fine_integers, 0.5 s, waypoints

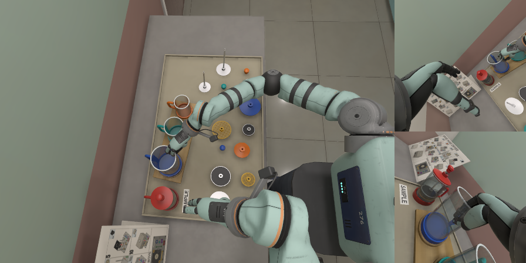R 614 -154 1019, 26 21 -94, 73 60 34, 0, tips 13 34 103, 18 45 104, 3 46 105. L 466 33 1311, 0 0 -100, -100 0 0, 81, tips 13 10 103, 18 -89 104, 3 -90 105. Base. Camera 462 37 1854, 8 -31 -95, -100 -7 -7
61360,-15354,101944,12653,26743,4660,0,1274,3447,10312,1764,4512,10436,303,4625,10461,46610,3331,131056,22217,-22203,-37,8060,1271,1031,10332,1784,-8904,10426,340,-8953,10525,0,0,0

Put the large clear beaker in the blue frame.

61454,-15317,101806,12655,26741,4663,8060,1274,-2881,9069,1786,10581,9231,313,10791,9260,46670,3350,131035,22223,-22208,-50,8060,1271,1031,10332,1783,-8904,10426,340,-8953,10525,13,16,3
